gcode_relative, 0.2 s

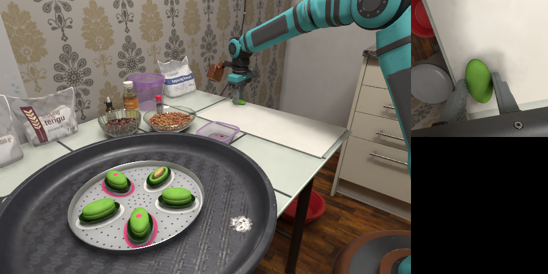R 796 -393 22, 0 0 -100, 20 98 0, 35. Camera 343 678 449, 45 -76 -46, -87 -50 -2

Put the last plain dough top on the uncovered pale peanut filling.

G91 G1 X-0.1 Y-0.4 Z0.2 A0.0 B0.0 C0.0 S28.6
